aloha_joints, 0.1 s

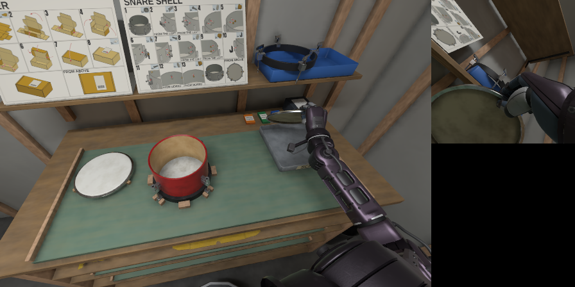R joints -14 47 20 103 -53 -23 98, 490 -515 250, 82 -41 -40, 35 -18 92, 0, tips 13 37 102, 19 44 105, 5 45 104, -9 36 47, -18 35 43. Torso joints 750. Base. Head -22 46. Camera 125 -34 623, 65 -26 -72, -37 -93 0
[-0.240, 0.826, 0.350, 1.795, -0.920, -0.403, 1.707, 0.00, 0.013, 0.037, 0.102, 0.019, 0.044, 0.105, 0.005, 0.045, 0.104, -0.009, 0.036, 0.047, -0.018, 0.035, 0.043, 0.750, 0.000, 0.000, 0.000, -0.384, 0.801]

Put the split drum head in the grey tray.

[-0.160, 0.803, 0.363, 1.645, -1.014, -0.342, 1.758, 0.00, 0.015, 0.063, 0.087, 0.015, 0.024, 0.093, 0.004, 0.027, 0.091, -0.009, 0.036, 0.047, -0.018, 0.035, 0.042, 0.750, 0.000, 0.000, 0.000, -0.382, 0.800]
